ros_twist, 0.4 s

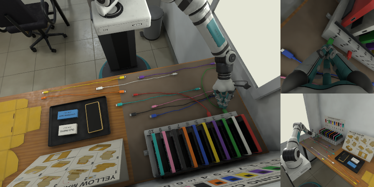R 694 498 858, 74 0 -67, -21 -95 -23, 0, tips 0 -8 151, 9 -2 152, 1 3 149, -8 8 152, -9 -2 152. Base. Camera 843 25 1599, -38 6 -92, 20 98 -2

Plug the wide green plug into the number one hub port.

twist: {linear: {x: 0.012, y: 0.002, z: 0.000}, angular: {x: 0.00, y: 0.00, z: 0.00}}
gripper: {position: 0.044}
thumb: {thumb_x: 0.000, thumb_y: 0.029, thumb_z: -0.023}
index: {index_x: -0.039, index_y: 0.014, index_z: -0.036}
middle: {middle_x: -0.022, middle_y: -0.031, middle_z: -0.035}
ring: {ring_x: 0.024, ring_y: -0.033, ring_z: -0.036}
little: {little_x: 0.040, little_y: 0.012, little_z: -0.038}
cmd_vel: {linear: {x: 0.000, y: 0.000}, angular: {z: 0.000}}
